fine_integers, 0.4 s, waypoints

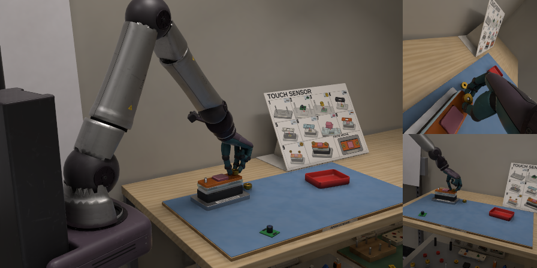R 580 22 97, 0 -1 -100, 100 0 0, 19, tips 16 30 124, 24 63 125, 7 64 124, -10 43 56, -22 41 51. Base. Camera -470 -787 571, 72 64 -26, 66 -75 -1
57993,2180,9726,22175,22219,-136,1900,1612,2982,12353,2433,6334,12470,697,6429,12442,-1002,4277,5593,-2171,4145,5100,0,0,0

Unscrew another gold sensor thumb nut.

57972,2018,9749,16114,26982,-72,399,1904,6404,10780,2145,4650,11871,560,4701,11653,-1010,4244,5599,-2099,4064,5155,-4,2,1
